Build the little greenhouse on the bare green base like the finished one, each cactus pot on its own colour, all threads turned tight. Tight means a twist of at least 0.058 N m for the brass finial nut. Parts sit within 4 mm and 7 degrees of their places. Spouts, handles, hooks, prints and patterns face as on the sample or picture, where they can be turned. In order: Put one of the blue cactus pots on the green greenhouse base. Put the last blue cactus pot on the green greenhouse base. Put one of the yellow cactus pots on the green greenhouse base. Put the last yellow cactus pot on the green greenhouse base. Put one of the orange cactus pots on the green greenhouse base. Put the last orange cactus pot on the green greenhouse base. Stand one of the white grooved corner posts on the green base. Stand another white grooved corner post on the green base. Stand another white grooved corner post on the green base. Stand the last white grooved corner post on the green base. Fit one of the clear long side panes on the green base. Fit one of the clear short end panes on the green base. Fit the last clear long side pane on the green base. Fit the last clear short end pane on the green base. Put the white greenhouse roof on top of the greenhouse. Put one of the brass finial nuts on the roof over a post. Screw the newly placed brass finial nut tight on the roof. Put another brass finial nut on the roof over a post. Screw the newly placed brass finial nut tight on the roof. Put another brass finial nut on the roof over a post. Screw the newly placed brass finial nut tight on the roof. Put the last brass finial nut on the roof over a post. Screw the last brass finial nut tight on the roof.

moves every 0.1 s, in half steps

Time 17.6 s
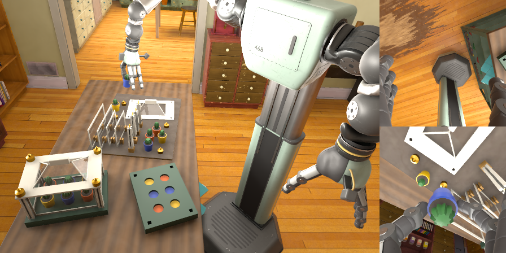C537 R438657539481598491566506425036t500472645i523588640m500525646r477588640e499544586 L584617342501600501409501541126t500576645i523426647m500426647r477426647e654531355

R550490405484498515500
R550492405483498514500
R550494405483498511500
R548496406482498506500
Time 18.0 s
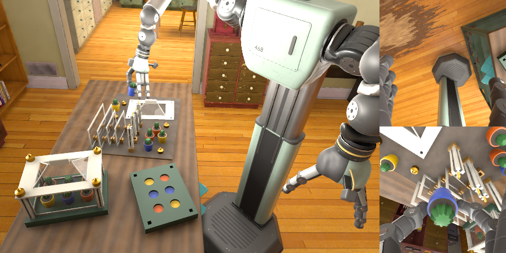C537 R448655518471594480566504425036t500472645i523588640m500525646r477588640e500545586 L584617342501600501409501541126t500576645i523426647m500426647r477426647e654531355

R548500406484498502500
R547502404486498498500
R547504404488496494500
R545504406491496492500
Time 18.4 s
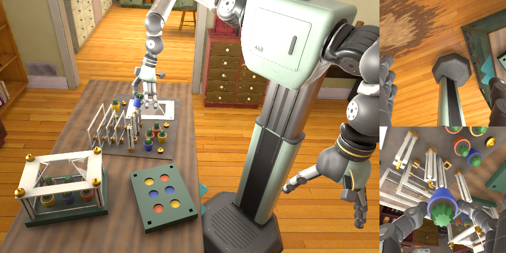C537 R460656494473591469568494426036t500472645i523588640m500525646r477588640e494556584 L584617342501600501409501541126t500576645i523426647m500426647r477426647e654531355

R547506404494498489500
R545506406499498486500
R545508406502496483500
R546510403506498482500e444614394
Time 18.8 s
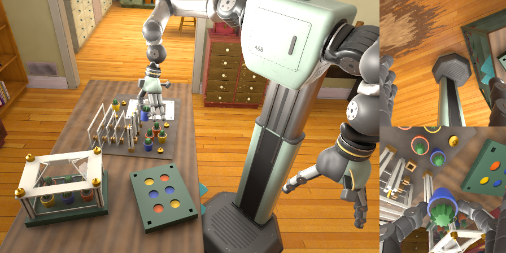C537 R468658476483593467568487428036t500472645i523588640m500525646r477588640e483579572 L584617342501600500409501541126t500576645i523426647m500426647r477426647e654531355

R546512403510498484500e443588369
R546512403514498486500e444554351
R547514404517498486500e447514348
R547514407519498488500e454482345
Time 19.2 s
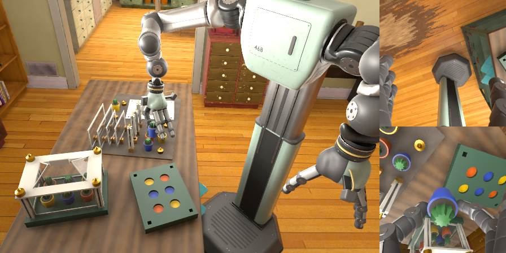C537 R480662452496597478567487427036t500472645i523588640m500525646r477588640e471592542 L584617341501600501409501541126t500576645i523426647m500426647r477426647e655531355

R545516409519500492500e466470341
R544520407519500495500e482468338
R547524407518500496500e500470342
R547528407516500498500e514462349
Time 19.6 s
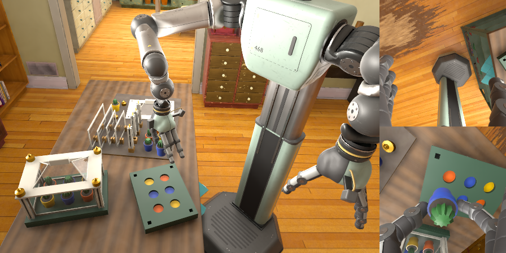C537 R490667431500600493567495426036t500472645i523588640m500525646r477588640e467585508 L584617341501600501409501541126t500576645i523426647m500426647r477426647e655531355

R545532411512500499500e526464362
R540538415507500499500e537468372
R532550437506500501500e539480398
R522558457e534500430
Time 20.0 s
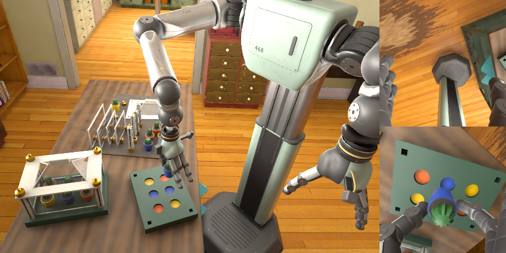C537 R497676416500600499566499425036t500472645i523588640m500525646r477588640e474578481 L585617341501600501409501541126t500576645i523426647m500426647r477426647e655531355

R511558481e523522464
R503554498e513530490
R498540504
R501526504
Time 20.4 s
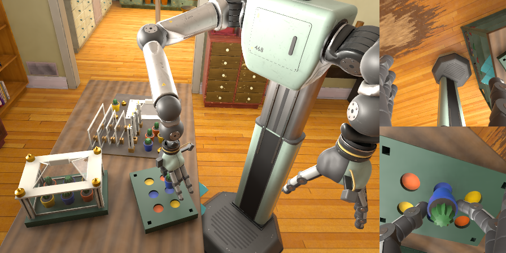C537 R498688413500600499566499425036t500472645i523588640m500525646r477588640e477583476 L584617341501600501409501541126t500576645i523426647m500426647r477426647e655531355

R502512503
hold
hold
hold
R500498503
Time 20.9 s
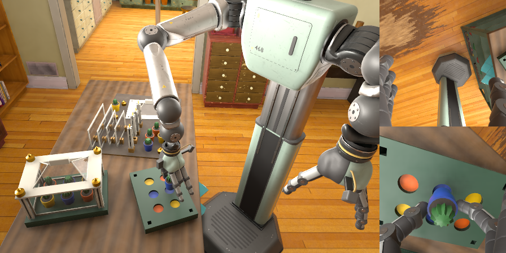C537 R498689413500600499567499425036t500472645i523588640m500525646r477588640e478584476 L585617341501600501409501541126t500576645i523426647m500426647r477426647e655531355

hold
R500502503
R498508501497500500500
R497516502
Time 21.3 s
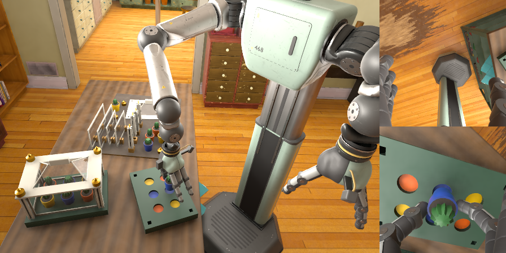C537 R498690412500600498567499425036t500472645i523588640m500525646r477588640e478585476 L584617341501600501409501541126t500576645i523426647m500426647r477426647e655531355

R497518502
R500518503
R501516502
R501512502
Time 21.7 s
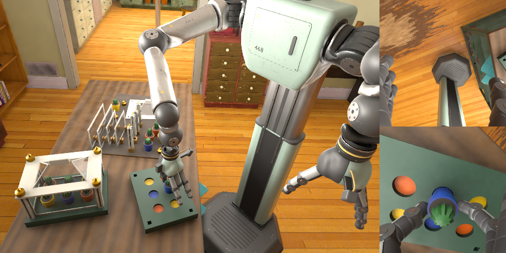C537 R498694412500600498567498425036t500472645i523588640m500525646r477588640e479587476 L584617341501600501409501541126t500576645i523426647m500426647r477426647e655531355

hold
hold
Rt500507498i500500499m500487496r500500499
R500500503499502498500t500503500m500495499
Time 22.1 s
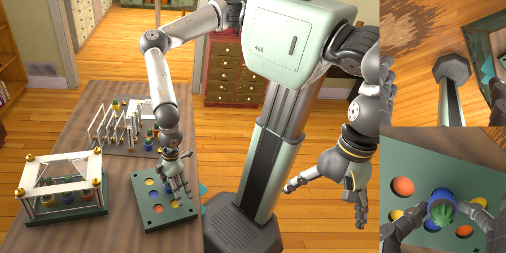C537 R498695412500600498566498425036t500472644i523587641m500525646r477587641e479588476 L585617341501600501409501541126t500576645i523426647m500426647r477426647e655531355

Rt500499500m500501500
R500500503500498500500i500503498r500503498
Rt500499500
Rt500499500m500501500
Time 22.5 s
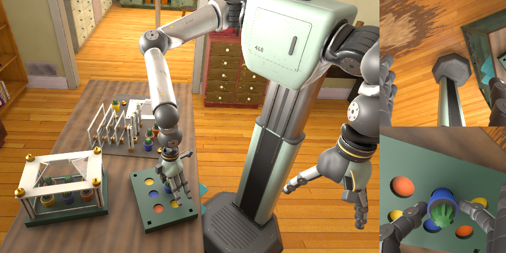C537 R498695412501600498567498426039t500471645i523585642m500527647r477585642e479588476 L584617341501600501409501541126t500576645i523426647m500426647r477426647e655531355

Rt500497500m500502500
Rt500493500i500507496m500507500r500507496
Rt500493500i500512492m500507500r500512492
R501498504t500495500i500509494r500509494
